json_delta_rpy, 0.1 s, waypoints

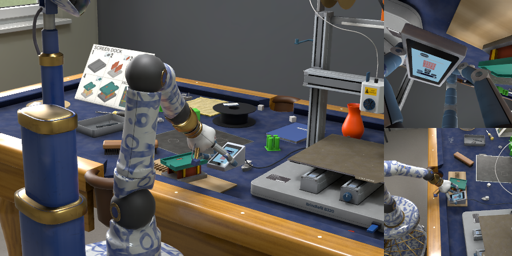R 495 151 120, 70 5 -71, -2 100 6, 46, tips 0 -70 145, 4 9 147, -6 11 147. Base. Camera -801 -1188 794, 63 71 -30, 75 -66 1

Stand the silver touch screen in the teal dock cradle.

{"arm": {"position": {"x": -27.6, "y": 44.1, "z": 4.9}, "rotation": {"roll": 0.2, "pitch": -0.7, "yaw": -9.5}, "grip": 0.34, "thumb": {"thumb_x": 0.0, "thumb_y": 40.9, "thumb_z": -1.7}, "index": {"index_x": -33.0, "index_y": -28.0, "index_z": -37.0}, "middle": {"middle_x": 33.9, "middle_y": -28.0, "middle_z": -37.0}}, "base": {"forward": 0.6, "left": -0.6, "turn_left": 0.0}}
